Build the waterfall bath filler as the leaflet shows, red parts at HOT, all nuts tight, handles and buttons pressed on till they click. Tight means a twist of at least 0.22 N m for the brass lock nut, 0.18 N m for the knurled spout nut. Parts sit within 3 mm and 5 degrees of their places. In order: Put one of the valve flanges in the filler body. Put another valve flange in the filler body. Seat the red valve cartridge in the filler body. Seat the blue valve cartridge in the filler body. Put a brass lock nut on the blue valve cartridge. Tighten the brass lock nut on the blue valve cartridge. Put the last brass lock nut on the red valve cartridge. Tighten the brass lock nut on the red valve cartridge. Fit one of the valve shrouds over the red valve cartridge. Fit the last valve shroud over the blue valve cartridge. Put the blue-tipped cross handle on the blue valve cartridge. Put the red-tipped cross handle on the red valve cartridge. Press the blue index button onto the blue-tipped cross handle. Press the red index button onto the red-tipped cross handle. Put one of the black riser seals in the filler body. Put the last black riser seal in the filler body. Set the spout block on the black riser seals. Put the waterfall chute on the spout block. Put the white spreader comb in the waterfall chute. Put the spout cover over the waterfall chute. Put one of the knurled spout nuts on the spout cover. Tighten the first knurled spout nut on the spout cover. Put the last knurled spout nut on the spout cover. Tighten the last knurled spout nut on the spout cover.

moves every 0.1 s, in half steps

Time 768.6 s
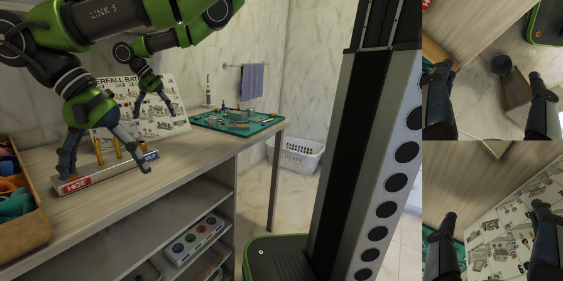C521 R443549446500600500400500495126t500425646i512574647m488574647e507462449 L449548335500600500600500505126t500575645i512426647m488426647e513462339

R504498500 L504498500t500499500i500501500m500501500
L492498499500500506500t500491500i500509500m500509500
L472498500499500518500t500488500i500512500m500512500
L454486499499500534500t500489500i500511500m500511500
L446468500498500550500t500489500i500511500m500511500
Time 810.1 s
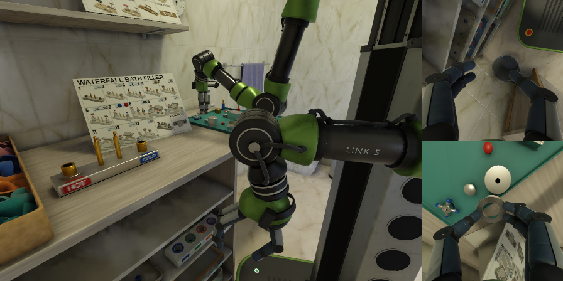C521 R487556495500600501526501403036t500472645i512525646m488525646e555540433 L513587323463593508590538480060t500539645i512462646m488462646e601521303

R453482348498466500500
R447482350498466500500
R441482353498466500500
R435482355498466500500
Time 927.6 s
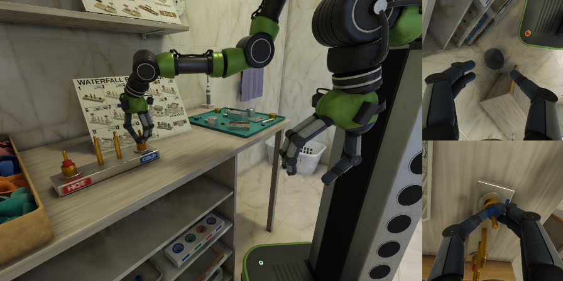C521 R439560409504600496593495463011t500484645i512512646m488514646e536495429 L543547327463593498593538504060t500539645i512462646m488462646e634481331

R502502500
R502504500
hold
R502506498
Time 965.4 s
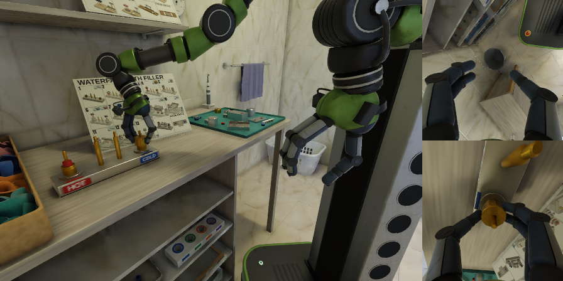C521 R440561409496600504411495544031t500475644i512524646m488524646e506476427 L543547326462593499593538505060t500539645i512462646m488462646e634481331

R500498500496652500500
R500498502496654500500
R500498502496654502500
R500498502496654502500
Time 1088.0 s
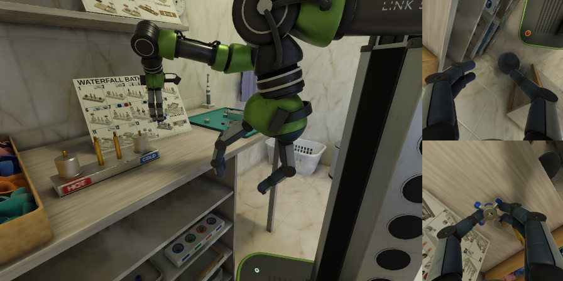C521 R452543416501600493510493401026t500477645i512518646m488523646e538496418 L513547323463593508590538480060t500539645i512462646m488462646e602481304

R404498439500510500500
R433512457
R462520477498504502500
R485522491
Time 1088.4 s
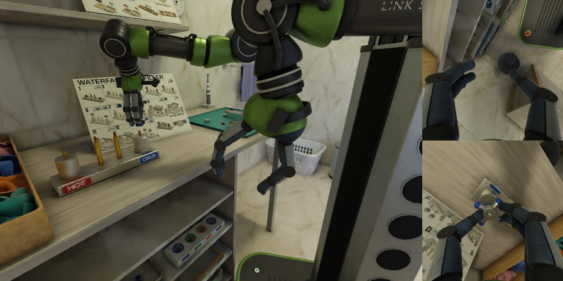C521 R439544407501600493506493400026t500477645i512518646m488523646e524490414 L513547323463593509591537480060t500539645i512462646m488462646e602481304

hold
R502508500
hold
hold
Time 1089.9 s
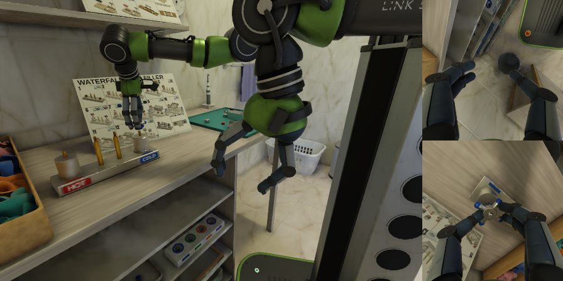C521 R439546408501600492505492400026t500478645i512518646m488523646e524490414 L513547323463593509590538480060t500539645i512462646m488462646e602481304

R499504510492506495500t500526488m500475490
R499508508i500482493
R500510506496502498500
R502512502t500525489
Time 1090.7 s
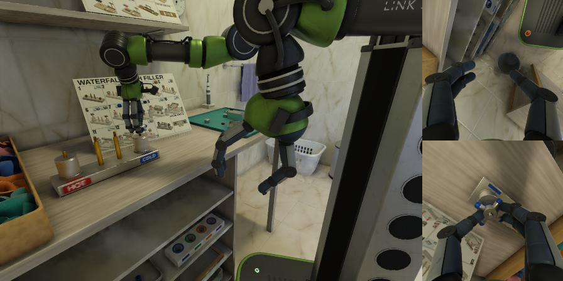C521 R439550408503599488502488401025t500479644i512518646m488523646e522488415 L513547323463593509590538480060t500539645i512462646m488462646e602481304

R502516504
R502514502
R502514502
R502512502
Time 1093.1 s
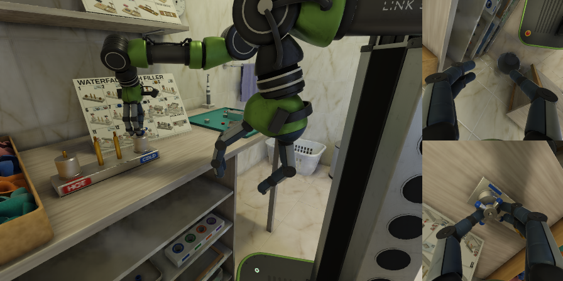C521 R438552408503599488502488401030t500476645i512520646m488526646e522488415 L513547323463593509590538480060t500539645i512462646m488462646e602481304

Rt500496500i500504500m500503500
R502500502500500500500t500493500i500510500m500506500
Rm500506500
Ri500506500m500503500
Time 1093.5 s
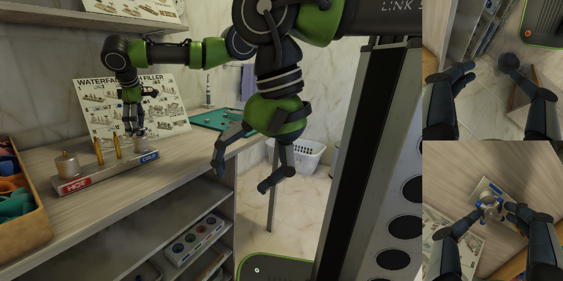C521 R438552409502599488502488401044t500469645i512529646m488532646e522489415 L513547323463593509591537480060t500539645i512462646m488462646e602481304

Rm500499500
hold
R502496500
R502492500
R502478500
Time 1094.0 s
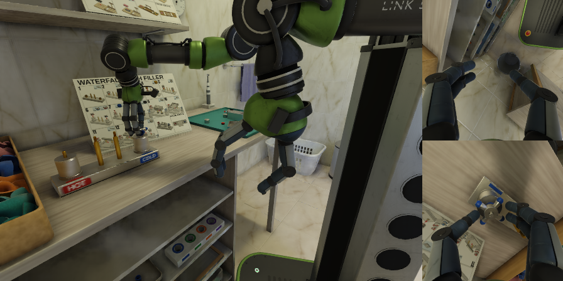C521 R438552409502599488502488401045t500468645i512530646m488531646e522489415 L513547323463593509590538480060t500539645i512462646m488462646e602481304

R502462500500498502500
R504442500501494508500
R504434500501490514500
R506448500501488520500
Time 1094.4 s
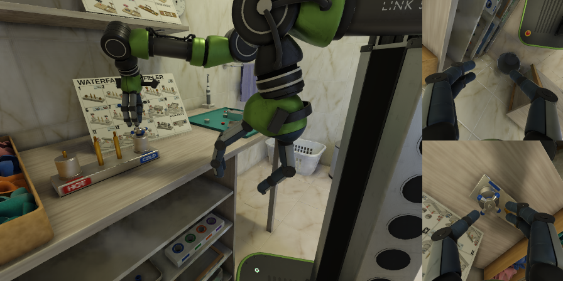C521 R438544409499599489504489401045t500468645i512530646m488530646e524490415 L513547323463593509590538480060t500539645i512462646m488462646e602481304

R506472500501486520500
hold
R502496500499494508500
hold
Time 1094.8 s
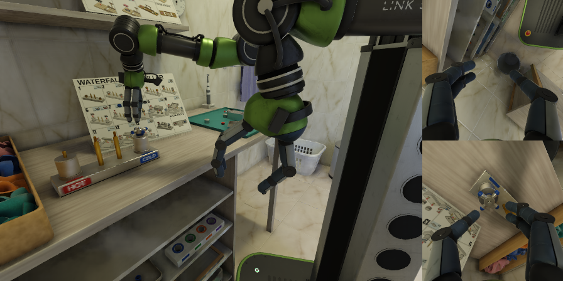C521 R439541409491599488511489401045t500468645i512530646m488530646e529493416 L513547323463593509590538480060t500539645i512462646m488462646e602481304

hold
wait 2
L502500500
Re500508500 L502506500e500508500
R502496500e498516500 L502516500e500516500
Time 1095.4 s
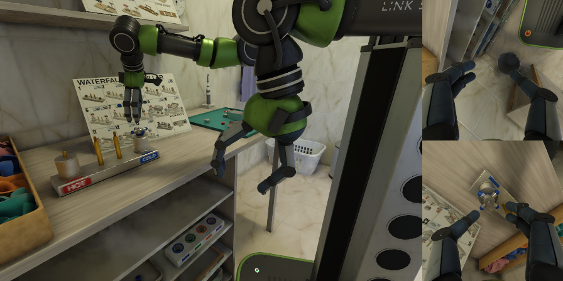C521 R438541409491599488512489401045t500468645i512530646m488530646e530493416 L513547323463593509590538480060t500539645i512462646m488462646e602482304

Re496526500 L502526500e500526500
Re496534500 L502534500e500536500
Re494540500 L502540500e500542500
Re492544497 L502546500e500548500
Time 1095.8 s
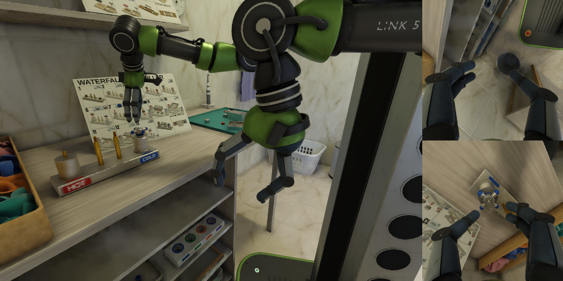C521 R438541408491599488512489401045t500468645i512530646m488530646e529498416 L513552323463593509590538480060t500539645i512462646m488462646e602487304

Re490546497 L502548500e500552500
Re490548497 L502550500e500552500
Re488546497 L502548500e500552500
R502500500e488542497 L502546500e500548498
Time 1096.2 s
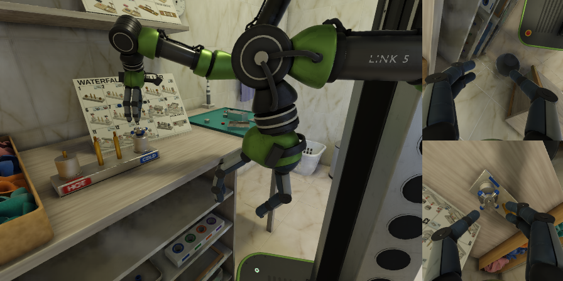C521 R438541409491599488512489401045t500468645i512530646m488530646e528505415 L513560323463593508590538480060t500539645i512462646m488462646e602495304

Re490536497 L502540500e500540498
Re492528497 L504532500e500532498
L504522500e500522500
hold
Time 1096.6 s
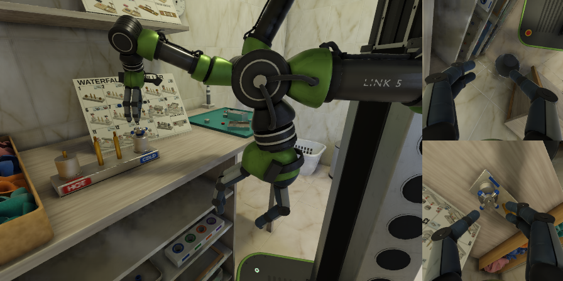C521 R438541408491599488512489401045t500468645i512530646m488530646e526510415 L513566323463593508590538480060t500539645i512462646m488462646e602501304

L502506500
hold
hold
hold
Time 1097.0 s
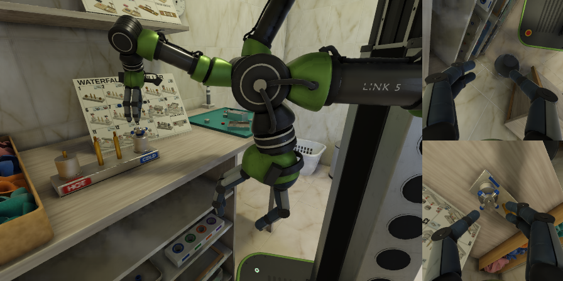C521 R438541408491599488512489401045t500468645i512530646m488530646e526511415 L513567323463593509590538480060t500539645i512462646m488462646e602501304

hold
R508480507
R515464519500502500500
R532462549502506502500
R552474582502510502500
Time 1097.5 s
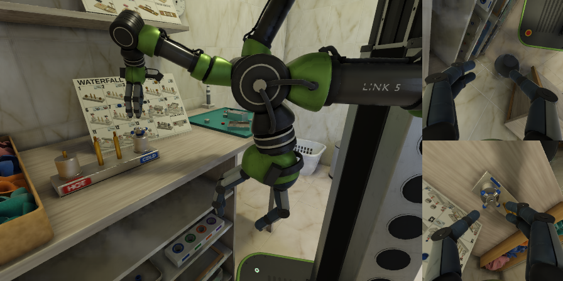C521 R440537411490599488511489401045t500468645i512530646m488530646e526511416 L513567323463593509591537480060t500539645i512462646m488462646e602501304

R570492612502516502500
R579504628502518500500
R584514635502522498500
R584518637500524494500
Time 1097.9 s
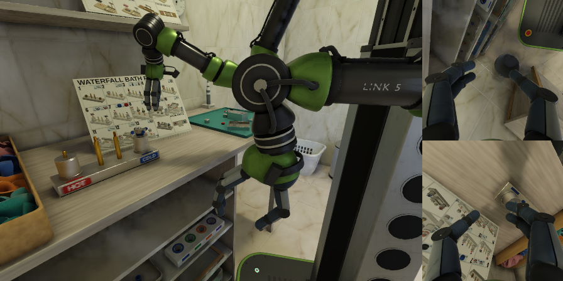C521 R451537430489599490502490401045t500468645i512530646m488530646e536516422 L513567323463593509590538480060t500539645i512462646m488462646e602501304

R584520635500524494500
R584520637501524492500
R586520637500524494500
R586520637500524494500
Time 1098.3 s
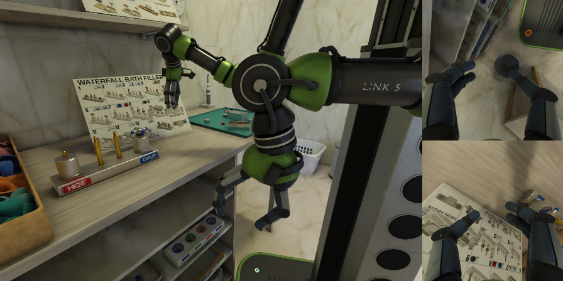C521 R464540453491599491488490401045t500468645i512530646m488530646e544518428 L513567323463593509590538480060t500539645i512462646m488462646e602501304

R586520637502522496500
R586520637502522496500
R586520637502522496500
R586520637502522496500
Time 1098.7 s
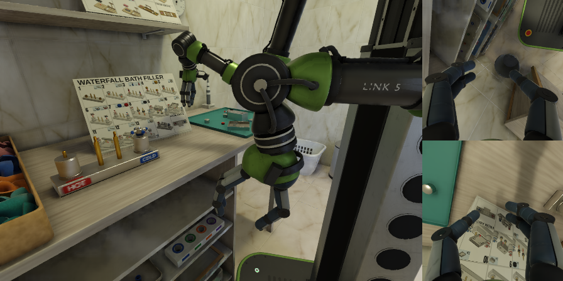C521 R477543475492599492475490404045t500468645i512530646m488530646e550519432 L513567323463593509590538480060t500539645i512462646m488462646e602501304

R584520637502522496500
R584520637502522496500
R584520637502522496500
R584520637502522496500
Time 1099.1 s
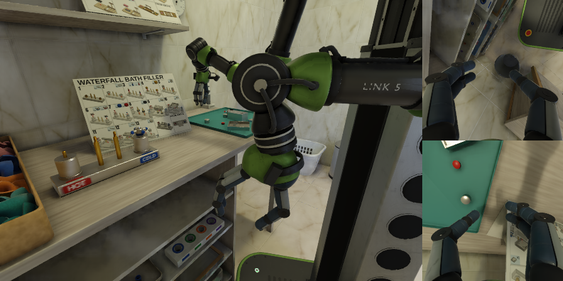C521 R490547497493599493464491407045t500468645i512530646m488530646e552519436 L513567323463593509590538480060t500539645i512462646m488462646e602501304

R584520637502522496500
R584520637502522496500
R584520639500522496500
R584520639500522496500
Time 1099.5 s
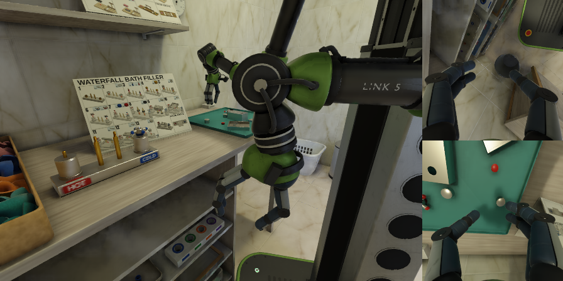C521 R503550520494600493452491412045t500468645i512530646m488530646e551518445 L513567323463593509590538480060t500539645i512462646m488462646e602501304

R584518639500522498500
R584520637502522498500
R582522633502522496500
R577526624502520496500
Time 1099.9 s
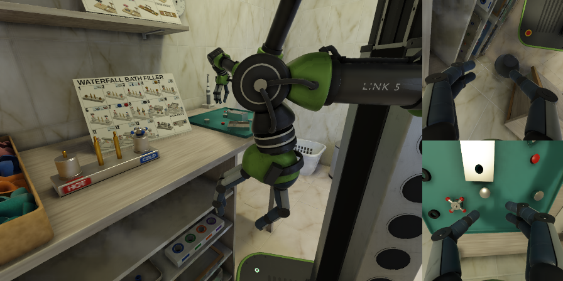C521 R516554542494600493442491419045t500468645i512530646m488530646e550513458 L513567323463593508590538480060t500539645i512462646m488462646e602501304

R564530605502518496500
R550534582502514498500
R530536550
R514532525
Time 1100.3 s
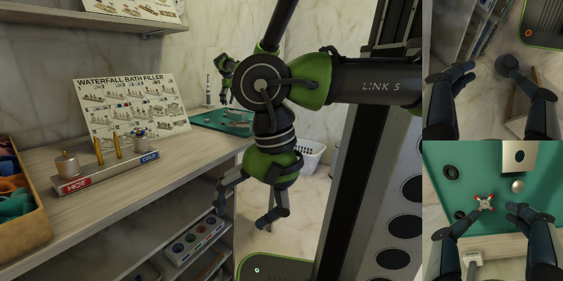C521 R524560557495600494435492424045t500468645i512530646m488530646e550508468 L513567324463593508590538480060t500539645i512462646m488462646e602501304

R503522508
R502514500
hold
hold
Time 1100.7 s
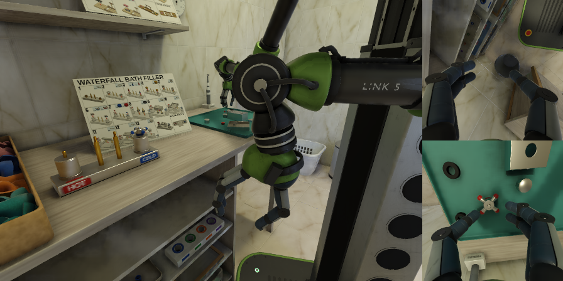C521 R525563558495600495435493424045t500468645i512530646m488530646e550508469 L513567323463593508590538480060t500539645i512462646m488462646e602501304

hold
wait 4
R498496496
hold
R498496496
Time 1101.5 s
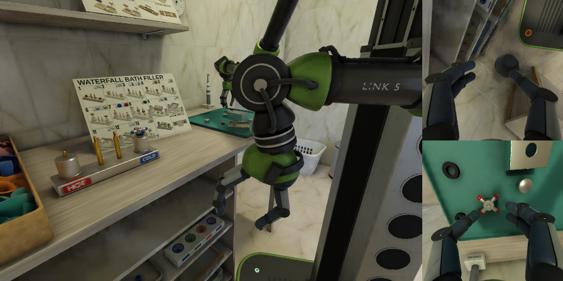C521 R525563558495600495435493424045t500468645i512530646m488530646e550508468 L513567324463593508590538480060t500539645i512462646m488462646e602501304

hold
hold
R500508496
R500518496500502500500
R500532496
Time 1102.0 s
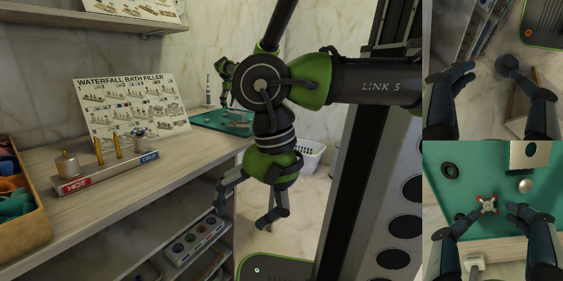C521 R525564558495600495435493425045t500468645i512530646m488530646e550508468 L513567324463593508590538480060t500539645i512462646m488462646e602501304

R500538498
R500540498
R500536498
R502526498
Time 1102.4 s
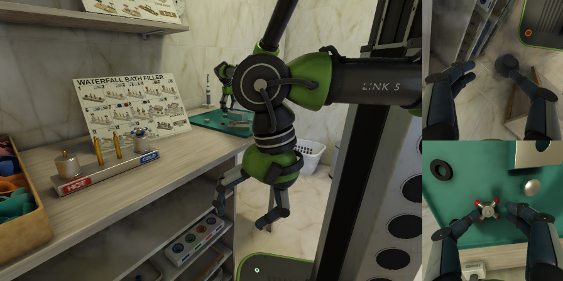C521 R525571558495600494434493425045t500468645i512530646m488530646e549508469 L513567324463593508590538480060t500539645i512462646m488462646e602501304

R502516498
hold
hold
hold
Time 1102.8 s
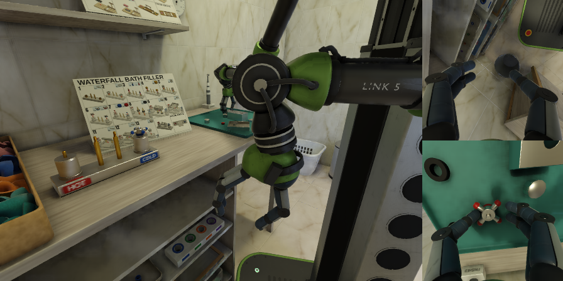C521 R525573558495600495434493425045t500468645i512530646m488530646e549508469 L513567323463593508590538480060t500539645i512462646m488462646e602501304

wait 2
Rt500504500i500496500m500496500
hold
Ri500495500m500496500
Rt500504500i500496500m500496500
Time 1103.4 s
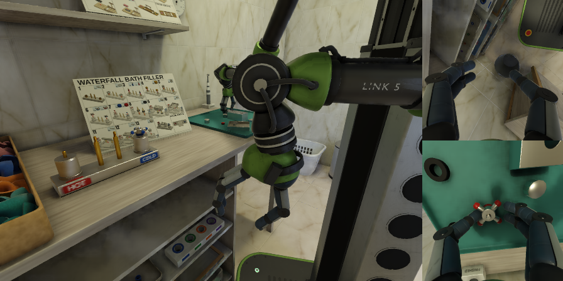C521 R525573558495600495434493425038t500472645i512526646m488527646e549508469 L513567324463593508590538480060t500539645i512462646m488462646e602501304

Ri500496500m500496500
Rt500500501i500496500m500496500
Rt500498500i500496500m500496500
Rt500498500i500496500m500496500
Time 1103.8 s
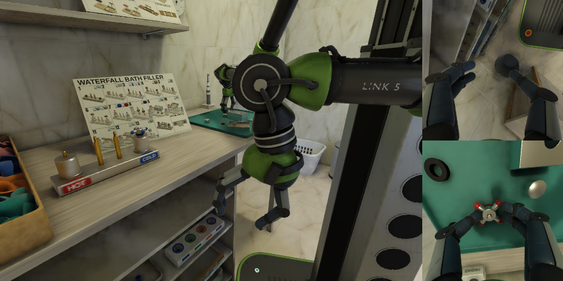C521 R525573558495600495434493425033t500473645i512523646m488523646e549508469 L513567324463593508590538480060t500539645i512462646m488462646e602501304

Ri500496500m500496500
Ri500499500m500496500
Rt500504499i500498499m500498499
Rt500511497i500493498m500494498
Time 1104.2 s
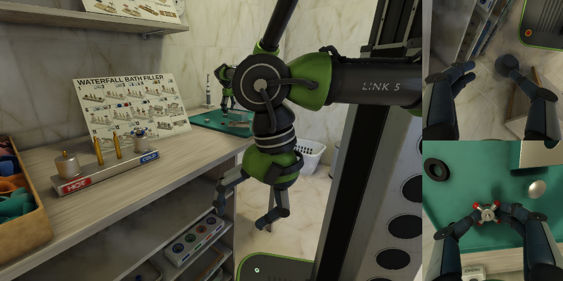C521 R525573558495600495434493425031t500472645i512520646m488520646e549508469 L513567323463593508590538480060t500539645i512462646m488462646e602501304

Rt500517495i500489496m500490496
R500496498t500516495i500488496m500488496
R500494498t500516496i500487496m500487496
R500492498t500515496
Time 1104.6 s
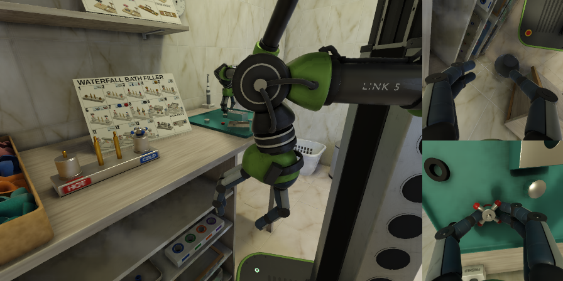C521 R525573558495600495434493425028t500475644i512520646m488520646e550508469 L513567324463593508590538480060t500539645i512462646m488462646e602501304

R500488498
R500484496
R498472494500498500500
R495458488500496500500
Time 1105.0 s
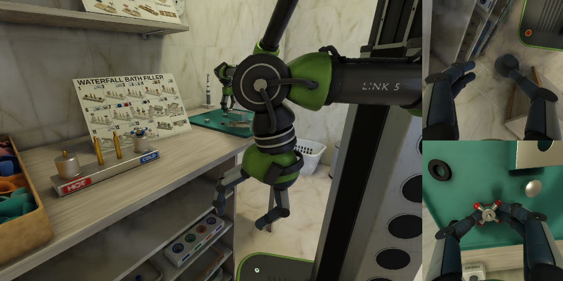C521 R524570558495600495434493425028t500475645i512519646m488520646e550508468 L513567324463593508590538480060t500539645i512462646m488462646e602501304

R482446471500490500500
R466440445500480500500
R446442416500470500500
R430452390500462500500
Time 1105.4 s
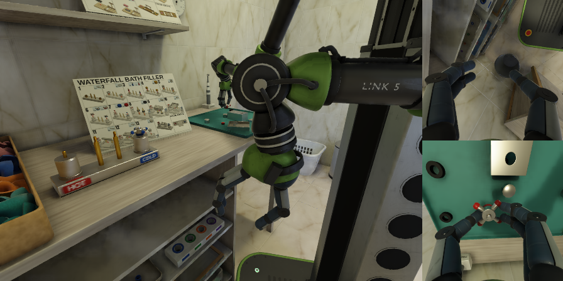C521 R519561549496600494443493418028t500475645i512519646m488520646e550511462 L513567324463593508590538480060t500539645i512462646m488462646e602501304

R419462374500456500500
R414470365498452500500
R412476363498452500500
R410478363498452500500
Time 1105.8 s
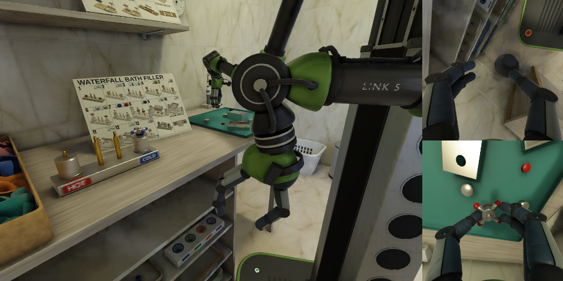C521 R505557528498600494466493406028t500475645i512519646m488520646e551517449 L513567323463593508590538480060t500539645i512462646m488462646e602501304

R410480363500452500500
R410480363500450500500
R410480363498450502500
R410480363498450502500
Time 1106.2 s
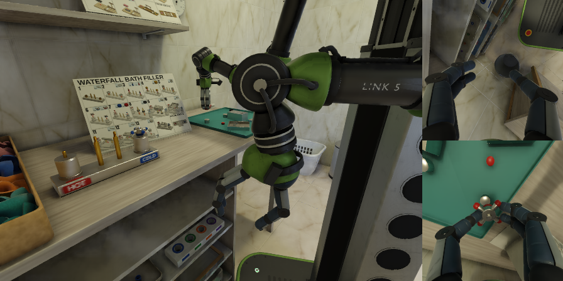C521 R491554506500600494493494400028t500475645i512519646m488520646e553519438 L513567323463593508590538480060t500539645i512462646m488462646e602501304

R410480363498450502500
R410480363498452500500
R410480363498452500500
R410480363498452500500
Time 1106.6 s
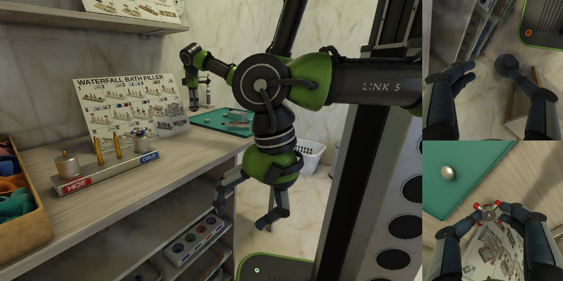C521 R477551484502600494520493402028t500475645i512519646m488520646e553520433 L513567323463593508590538480060t500539645i512462646m488462646e602501304

R410480363498450502500
R410480363498450502500
R410480361498450502500
R410480361498450502500
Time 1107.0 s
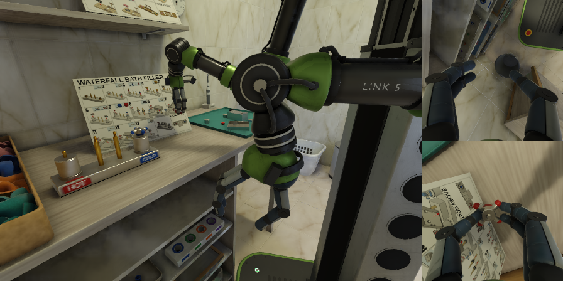C521 R463548461504600494546493411028t500475645i512519646m488520646e549519430 L513567323463593508590538480060t500539645i512462646m488462646e602501304

R408478363498452502500
R410478363500452502500
R410478363500452500500
R410480363498450500500
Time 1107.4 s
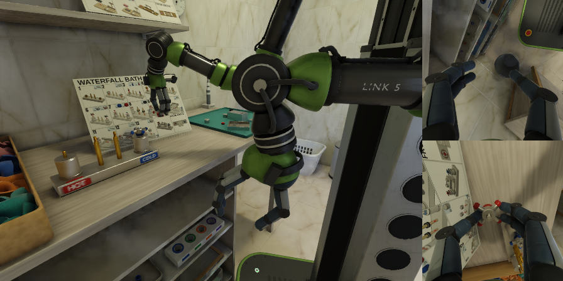C521 R449545439505600496568493427028t500475645i512519646m488520646e540517426 L513567323463593508590538480060t500539645i512462646m488462646e602501304

R410480363498450500500
R410478363498452502500
R410478363498452502500
R412478363498452502500
